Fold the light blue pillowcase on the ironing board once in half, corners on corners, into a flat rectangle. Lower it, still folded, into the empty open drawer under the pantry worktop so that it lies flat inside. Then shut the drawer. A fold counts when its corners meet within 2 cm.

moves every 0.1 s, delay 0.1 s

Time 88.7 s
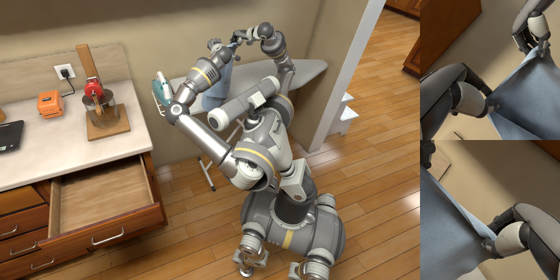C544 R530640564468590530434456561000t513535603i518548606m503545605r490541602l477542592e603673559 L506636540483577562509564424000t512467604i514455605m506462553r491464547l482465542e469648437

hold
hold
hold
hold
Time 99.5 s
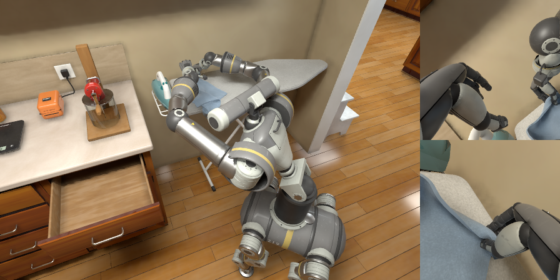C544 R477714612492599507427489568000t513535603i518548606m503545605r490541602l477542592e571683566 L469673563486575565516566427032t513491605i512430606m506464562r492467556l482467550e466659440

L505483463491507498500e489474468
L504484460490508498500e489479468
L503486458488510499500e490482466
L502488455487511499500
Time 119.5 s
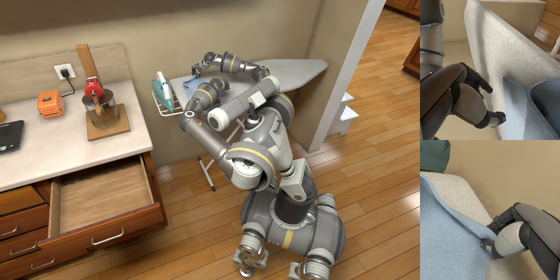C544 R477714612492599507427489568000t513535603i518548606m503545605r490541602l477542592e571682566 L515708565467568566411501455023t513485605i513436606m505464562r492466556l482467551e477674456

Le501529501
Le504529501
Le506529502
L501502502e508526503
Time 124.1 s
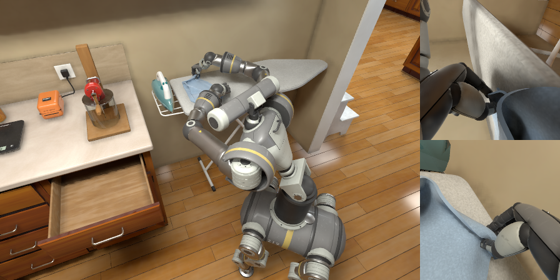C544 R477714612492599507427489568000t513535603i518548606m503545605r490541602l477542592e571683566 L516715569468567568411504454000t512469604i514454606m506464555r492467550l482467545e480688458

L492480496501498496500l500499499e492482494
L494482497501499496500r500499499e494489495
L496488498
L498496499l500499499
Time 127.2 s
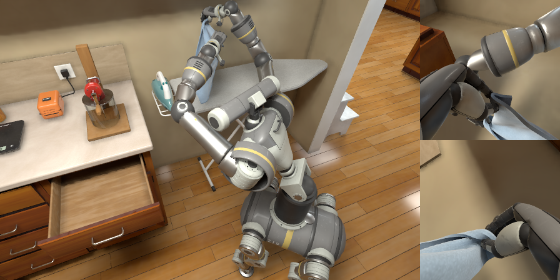C544 R495625613473581551418453532000t513536603i518548606m503545605r490541602l477542592e570661564 L514630561498552585446571456000t510468604i514454606m506463553r491464547l482465543e474653447

R517471505506497502500e493493498 L514474504504499495500e512503514
R515475504505497502500e495493498 L513478503503499496500e511500510
R510483503504498501500e496494499 L508486502502500497500
Re497498499 L502494501
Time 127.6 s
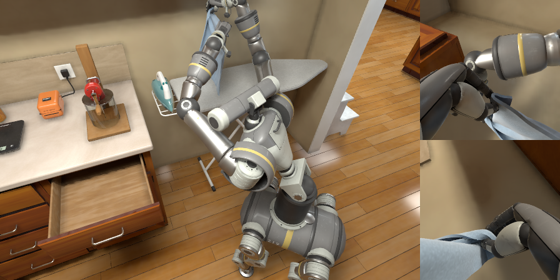C544 R501615615469577556418449525000t513536603i518548606m503545605r490541602l477542592e568659563 L519621562501548587450576458000t510468604i514454606m506463553r491464547l482465543e478654451

L500499500501500500500
hold
hold
L499501501
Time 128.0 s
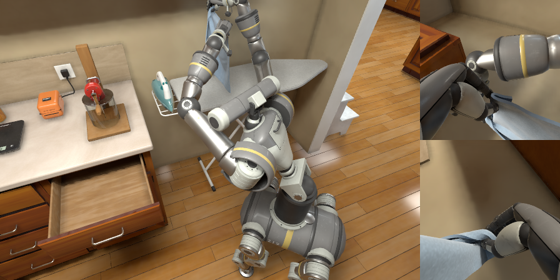C544 R501614615469576556418448524000t513536603i518548606m503545605r490541602l477542592e567658563 L519620562501548588451577459000t510468604i514454606m506463553r491464547l482465543e478654452

hold
hold
hold
hold
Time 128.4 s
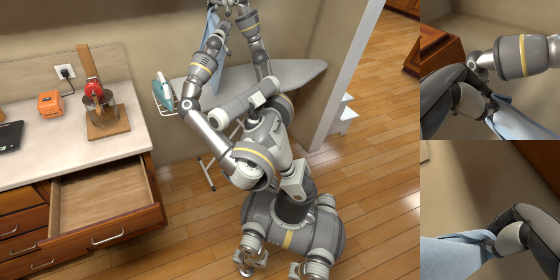C544 R501614615469576556418449524000t513536603i518548606m503545605r490541602l477542592e567658563 L519620562501548588451577459000t510468604i514454606m506463553r491464547l482465543e478654452

R500500500
hold
hold
hold
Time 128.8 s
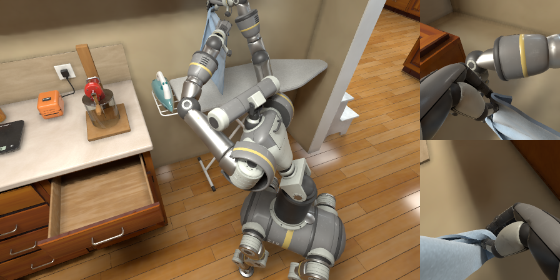C544 R501614615469576556418449524000t513536603i518548606m503545605r490541602l477542592e567658563 L519620562501548588451577459000t510468604i514454606m506463553r491464547l482465543e478654452

hold
hold
hold
hold
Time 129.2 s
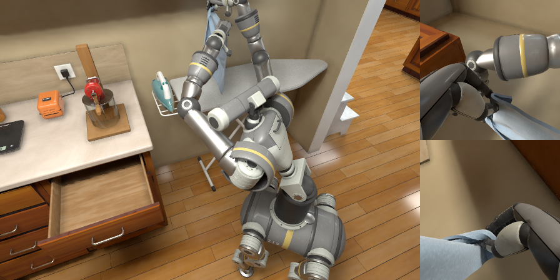C544 R501614615469576556418449524000t513536603i518548606m503545605r490541602l477542592e567658563 L519620562501548588451577459000t510468604i514454606m506463553r491464547l482465543e478654452

hold
hold
hold
hold
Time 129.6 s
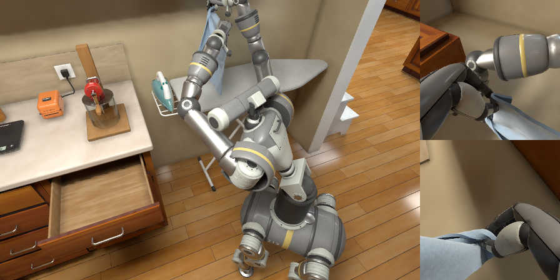C544 R501614615469576556418449524000t513536603i518548606m503545605r490541602l477542592e567658563 L519620562501548588451577459000t510468604i514454606m506463553r491464547l482465543e478654452

hold
hold
hold
hold
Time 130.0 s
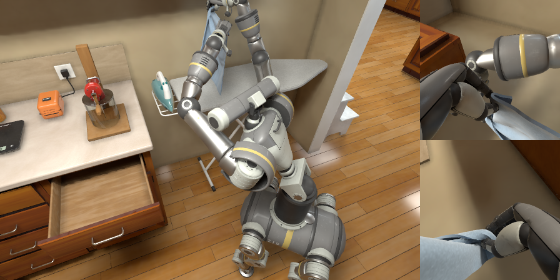C544 R501614615469576556418449524000t513536603i518548606m503545605r490541602l477542592e567658563 L519620562501548588451577459000t510468604i514454606m506463553r491464547l482465543e478654452

hold
hold
hold
hold
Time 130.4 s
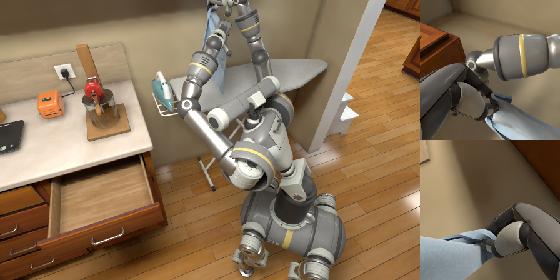C544 R501614615469576556418449524000t513536603i518548606m503545605r490541602l477542592e567658563 L519620562501548588451577459000t510468604i514454606m506463553r491464547l482465543e478654452

hold
hold
hold
hold
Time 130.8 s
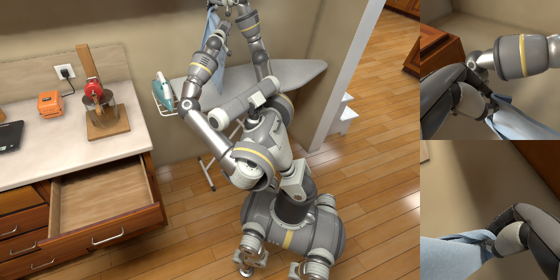C544 R501614615469576556418449524000t513536603i518548606m503545605r490541602l477542592e567658563 L519620562501548588451577459000t510468604i514454606m506463553r491464547l482465543e478654452

hold
hold
hold
hold
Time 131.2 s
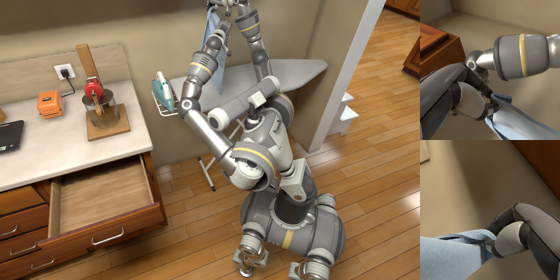C544 R501614615469576556418449524000t513536603i518548606m503545605r490541602l477542592e567658563 L519620562501548588451577459000t510468604i514454606m506463553r491464547l482465543e478654452

hold
hold
hold
hold
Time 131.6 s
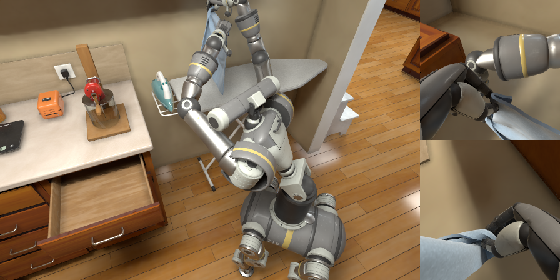C544 R501614615469576556418449524000t513536603i518548606m503545605r490541602l477542592e567658563 L519620562501548588451577459000t510468604i514454606m506463553r491464547l482465543e478654452

hold
hold
hold
hold
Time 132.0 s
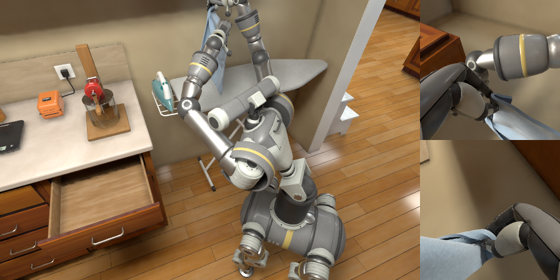C544 R501614615469576556418449524000t513536603i518548606m503545605r490541602l477542592e567658563 L519620562501548588451577459000t510468604i514454606m506463553r491464547l482465543e478654452

hold
hold
hold
hold
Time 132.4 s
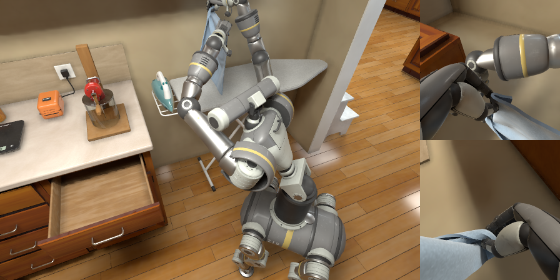C544 R501614615469576556418449524000t513536603i518548606m503546605r490541602l477542592e567658563 L519620562501548588451577459000t510468604i514454606m506463553r491464547l482465543e478654452

hold
hold
hold
hold
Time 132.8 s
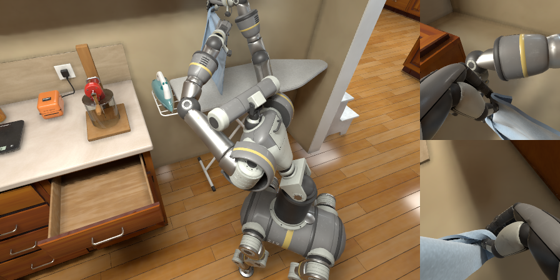C544 R501614615469576556418449524000t513536603i518548606m503546605r490541602l477542592e567658563 L519620562501548588451577459000t510468604i514454606m506463553r491464547l482465543e478654452

hold
hold
hold
hold
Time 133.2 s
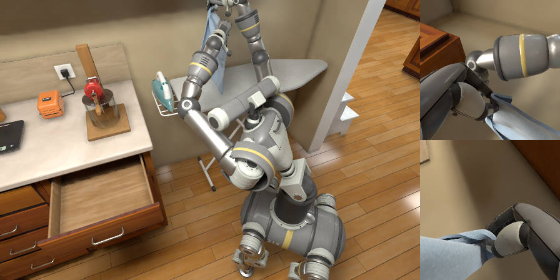C544 R501614615469576556418449524000t513536603i518548606m503546605r490541602l477542592e567658563 L519620562501548588451577459000t510468604i514454606m506463553r491464547l482465543e478654452

hold
hold
hold
R501500500494509501500e491497499
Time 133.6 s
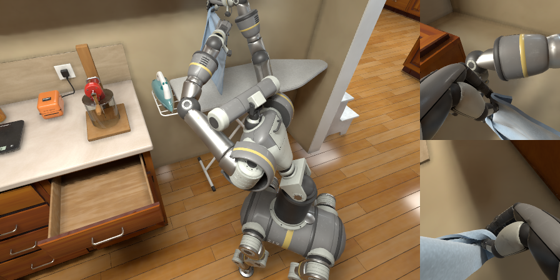C544 R501614615469576556418449524000t513536603i518548606m503546605r490541602l477542592e567658563 L519620562501548588451577459000t510468604i514454606m506463553r491464547l482465543e478654452

R501500501489518502500
R500501501487521502500
R502501502487522502500
R503500502487521502500
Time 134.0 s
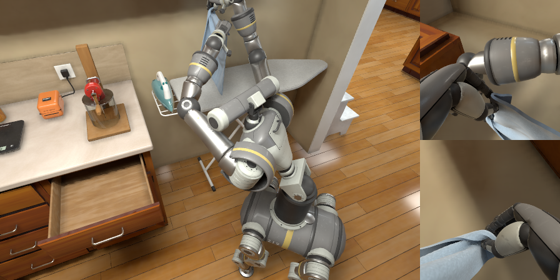C544 R502615616480585550429453552000t513536603i518548606m503546605r490541602l477542592e562656562 L519620562501548588451577459000t510468604i514454606m506463553r491464547l482465543e478654452

R502500501487521502500
R501501501487521501500
R502501502487521501500
R503501502487521502500
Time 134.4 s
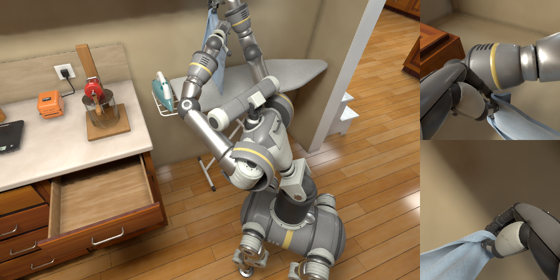C544 R503616616492593536452465580000t513536603i518548606m503546605r490541602l477542592e555649559 L519621562501548588451577459000t510468604i514454606m506463553r491464547l482465543e478654452

R502501502487521502500
R502501503487521502500
R502501502488519501500
R502501501493511500500
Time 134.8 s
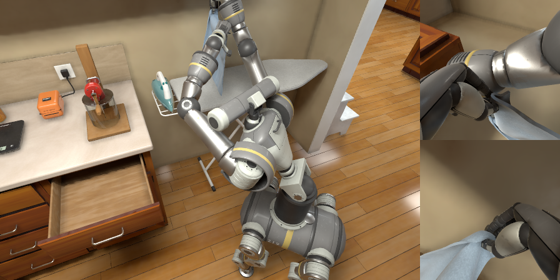C544 R504616617497598517482482597000t512536603i518548606m503546605r490541602l477542592e546639551 L519621562501548588451577459000t510468604i514454606m506463553r491464547l482465543e478654452

R501500500
hold
R499500500501500500500
hold
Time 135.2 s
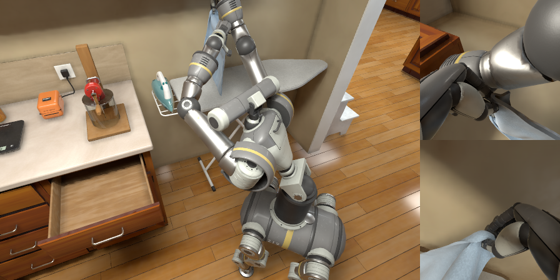C544 R505617617499599514488486598000t512536603i518548606m503546605r490541602l477542592e543634547 L519621562501548588451577459000t510468604i514454606m506463553r491464547l482465543e478654452

R500500500
hold
hold
hold
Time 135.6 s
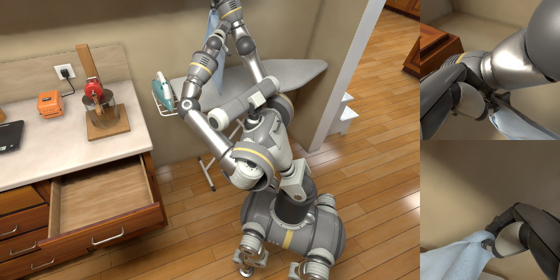C544 R505617617498599515488485598000t512536603i518548606m503546605r490541602l477542592e543634547 L519620562501548588451577459000t510468603i514454606m506463553r491464547l482465543e478654452

hold
hold
hold
hold
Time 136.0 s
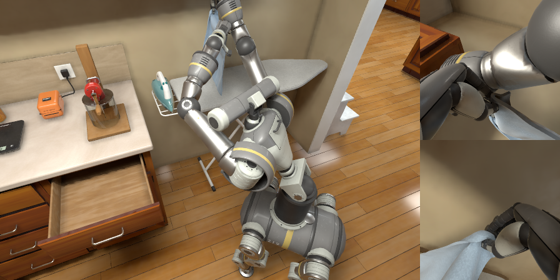C544 R505617617498599515488485598000t512536603i518548606m503546605r490541602l477542592e543635547 L519620562501548588451577459000t510468604i514454606m506463553r491464547l482465543e478654452

hold
hold
hold
hold
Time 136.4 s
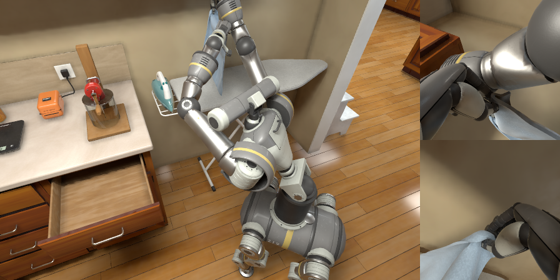C544 R505617617498599515488485598000t512536603i518548606m503546605r490541602l477542592e543635547 L519620562501548588451577459000t510468604i514454606m506463553r491464547l482465543e478654452

hold
R493506497 L493506496499500501500
R484513494499501500500 L485512493497500503500e488500488
R479517493 L479515492496500504500e486496484
R478516492 L479515491496500504500e487494483
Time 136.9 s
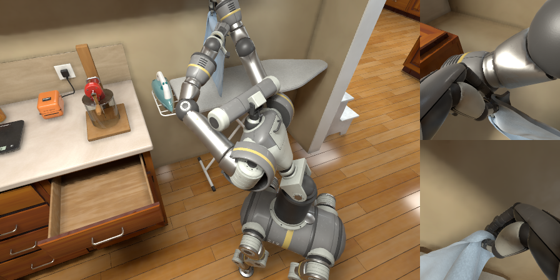C544 R501619615499599514488486598000t512536603i518548606m503546605r490541602l477542592e542638549 L516623561500549587449575457000t510468604i514454606m506463553r491464547l482465543e476654449

R479516491 L480515491496501506500e488495483
R478516490 L479515490495501507500e490492485
R474518490 L477518490493501508500e491493486
R472518489 L475518490492501510500e492494485
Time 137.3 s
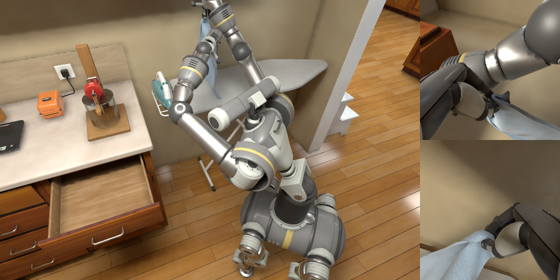C544 R492627612499599514489486598000t512536603i518548606m503546605r490541602l477542592e539644551 L506630557496555584443567453000t510468604i514454606m506463553r491464547l482465543e470651442

R472518487 L475518489492501510500e493493486
R471520487 L474520489491500510500e494492486
R468522487 L472522489490499508500e494497488
R467523487 L471523489489499506500e493504490
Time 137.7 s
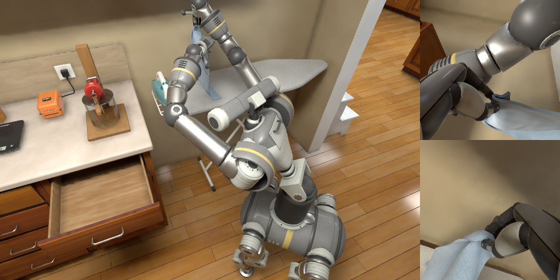C544 R479635606499599514489486598000t512536603i518548606m503546605r490541602l477542592e533650551 L495639552488563576433551446000t511468604i514454606m506463553r491464547l482465543e467649435

R467523486 L471524488489499505500e493505492
R467525486 L470525488490498505500
R467525486 L469525488490498505500
R468525486 L470525488490498504500
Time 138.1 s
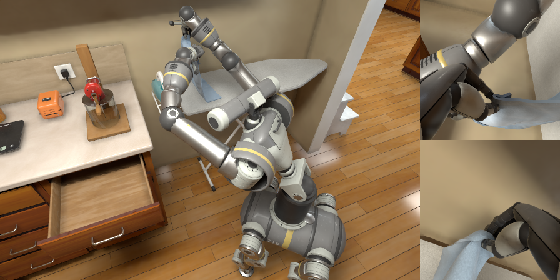C544 R462647599499599514489486598000t512536603i518547606m503546605r490541602l477542592e523656547 L480652545479574564430535437000t511469604i514455606m506463553r491464547l482465543e463651431

R468525486 L471525488490498504500
R469525487 L471524489490498503500
R474521489 L476520491491498502500
R481515492 L483515493493499501500
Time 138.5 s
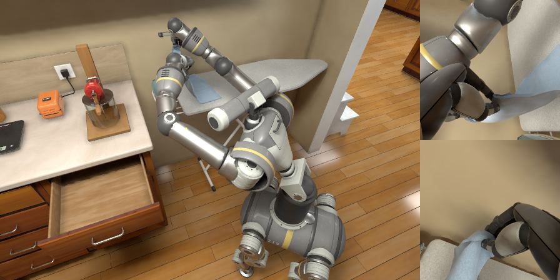C544 R450657594499599514489486598000t512536603i518547606m503546605r490541602l477542592e517659543 L468662540474581553431523432000t511469604i514455606m506463553r491464547l482465543e461654429

R491507496500500501500 L492508496497499501500
hold
hold
R500500500
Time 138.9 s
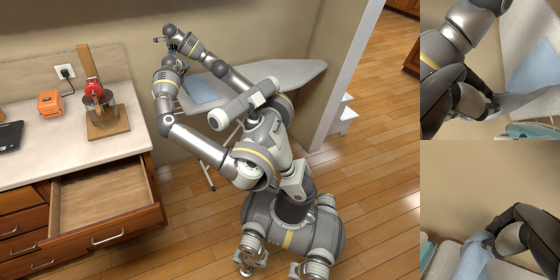C544 R445661592498599514489486598000t512536603i518547606m503546605r490541602l477542592e514660540 L463666538472584548431518429000t511469604i514455606m506463553r491464547l482465543e461655429

hold
L500500500
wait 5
R500507501499498500500 L505508503500503503500e501499501
R501516501499496500500 L511518507501505507500
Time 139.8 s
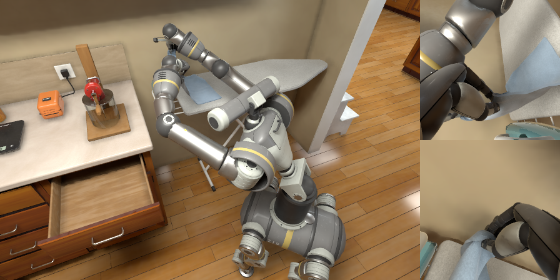C544 R445662592498599513488486598000t512536603i518547606m503546605r490541602l477542592e514660540 L463666538472583548431517430000t511469604i514455606m506463553r491464547l482465543e461655429

R504526504499495499500 L518528511503507510500
R507531506498495499500 L522534512503509511500
R510535508498494500500e522527522 L526537514502510510500
R515537510498493500500 L529537516502510508500
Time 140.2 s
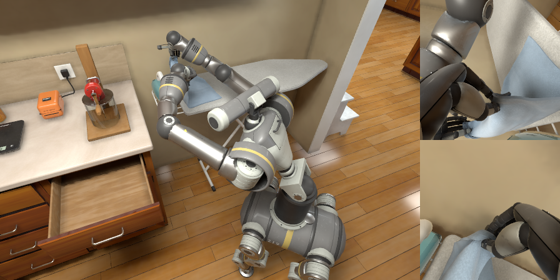C544 R447676594498599511479489597000t512536603i518548606m503546605r490541602l477542592e522673549 L473681544466576555420507441000t512469604i514455606m506463553r491464547l482465543e461661432

R522536513499492500500 L530535517501509505500e506515517
R527533515500492500500 L529531515500508502500e508513518
R532529517500494500500 L528525514500507500500e509514517
R533526517499495500500 L526522513500506499500
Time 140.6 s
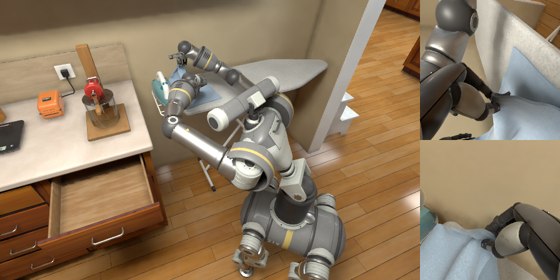C544 R457689600497599510470489595000t512536603i518548606m503546605r490541602l477542592e533683557 L485694551469574560413504450000t512469604i514455606m506463553r491464547l482465543e463666438

R532525517499495500500 L523521511500505499500
R531525516500495500500 L521522511500504499500
R528525515500496500500 L520522511500504500500
R525524513500496500500 L520521510500504500500
